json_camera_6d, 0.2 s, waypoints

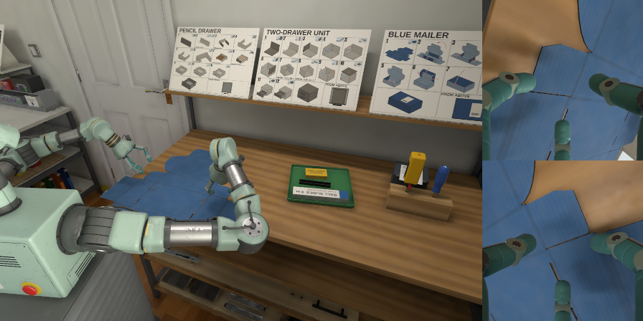R -81 99 1099, -10 56 83, 15 83 -54, 60, tips 0 -38 147, 34 20 147, -32 19 146. L -435 23 1258, 59 65 48, 67 -73 16, 60, tips 0 38 146, 33 -19 147, -33 -19 146. Base. Camera 738, -4 -84 -53
{"right": {"position": [-0.081, 0.099, 1.099], "rotation": [0.983, -0.069, 0.170, 0.151, 0.829, -0.539], "gripper": 0.060, "thumb": [0.000, -0.038, 0.147], "index": [0.034, 0.020, 0.147], "middle": [-0.032, 0.019, 0.146]}, "left": {"position": [-0.435, 0.023, 1.258], "rotation": [-0.454, -0.225, 0.862, 0.666, -0.728, 0.160], "gripper": 0.060, "thumb": [0.000, 0.038, 0.146], "index": [0.033, -0.019, 0.147], "middle": [-0.033, -0.019, 0.146]}, "base": [0.000, 0.000, 0.000]}

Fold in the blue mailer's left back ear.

{"right": {"position": [-0.105, 0.107, 1.090], "rotation": [0.997, -0.074, 0.032, 0.077, 0.760, -0.645], "gripper": 0.061, "thumb": [0.000, -0.038, 0.147], "index": [0.033, 0.020, 0.147], "middle": [-0.033, 0.019, 0.146]}, "left": {"position": [-0.432, 0.031, 1.271], "rotation": [-0.431, -0.177, 0.885, 0.657, -0.734, 0.173], "gripper": 0.060, "thumb": [0.000, 0.038, 0.147], "index": [0.033, -0.019, 0.147], "middle": [-0.033, -0.019, 0.147]}, "base": [0.000, 0.000, 0.000]}
